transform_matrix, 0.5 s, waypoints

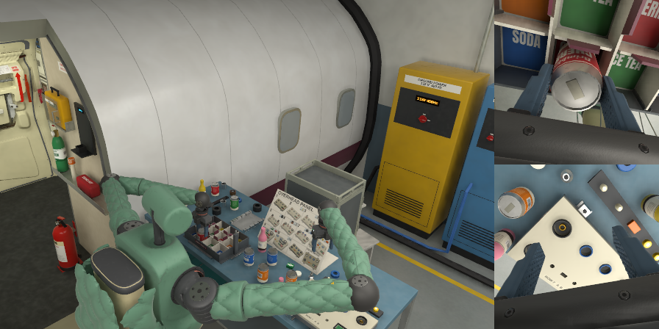R 738 -289 241, 0 0 -100, 87 -49 0, 76. L 541 350 77, 0 0 -100, 1 -100 0, 51. Base. Camera -604 -1103 1447, 63 62 -46, 71 -70 3
right matrix: 0.492 0.871 0.000 0.738 0.871 -0.492 0.004 -0.289 0.003 -0.001 -1.000 0.241; gripper: 0.076
left matrix: 1.000 0.007 -0.001 0.541 0.007 -1.000 0.002 0.350 -0.001 -0.002 -1.000 0.077; gripper: 0.051
base: 0.000 0.000 0.000

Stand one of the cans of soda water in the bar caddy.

right matrix: 0.492 0.871 0.000 0.738 0.871 -0.492 0.005 -0.289 0.005 -0.002 -1.000 0.241
left matrix: 1.000 0.006 -0.005 0.541 0.006 -1.000 0.002 0.350 -0.005 -0.002 -1.000 0.078; gripper: 0.066
base: 0.000 0.000 0.001
